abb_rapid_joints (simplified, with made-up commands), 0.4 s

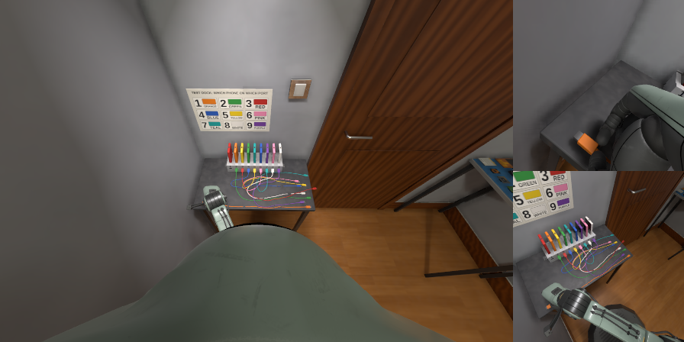R joints -29 -3 107 1 -68 22, 480 266 800, -11 23 -97, 98 20 -7, 1, tips 22 40 129, 24 69 130, 8 53 82, -13 49 72. Torso joints 674. Base. Camera 102 2 1644, 58 1 -82, 2 -100 0
MoveAbsJ [-28.9,-3.4,107.4,1.5,-68.5,22.3], v10, fine, tool0;
g_MoveTo 1.4;
Set_thumb [21.9,40.2,128.6];
Set_index [24.4,68.9,130.1];
Set_middle [8.2,52.6,81.9];
Set_ring [-13.4,49.4,72.1];
Set_torso [674.3];
Set_base [0.0,0.0,0.0];

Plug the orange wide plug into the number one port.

MoveAbsJ [-26.0,-3.3,115.2,2.2,-76.4,21.2], v150, fine, tool0;
g_MoveTo 0.3;
Set_thumb [23.0,44.2,126.6];
Set_index [25.4,65.9,129.2];
Set_middle [8.2,52.3,81.3];
Set_ring [-13.4,50.4,72.1];
